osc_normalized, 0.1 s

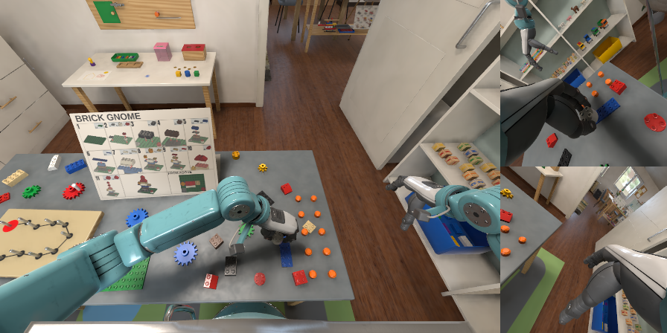R 390 -401 145, 0 0 -100, 99 -15 0, 96, tips 15 -12 123, 21 106 124, 4 106 125. L 324 -76 89, 0 0 -100, -5 100 0, 24, tips 15 -27 124, 24 -66 125, 6 -66 125. Base. Head 0 52. Camera 139 -1 633, 62 0 -78, 0 -100 0

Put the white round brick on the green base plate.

[0.000, 0.000, 0.000, 0.000, 0.000, 0.000, -1.00, 0.000, 0.000, 0.000, 0.000, 0.000, 0.000, 0.000, 0.000, 0.000, 0.000, 0.000, 0.000, 0.000, 0.000, 0.000, 0.80, 0.000, 0.000, 0.000, 0.000, 0.000, 0.000, 0.000, 0.000, 0.000, -0.035, 0.132, -0.001, 0.000, 0.000]
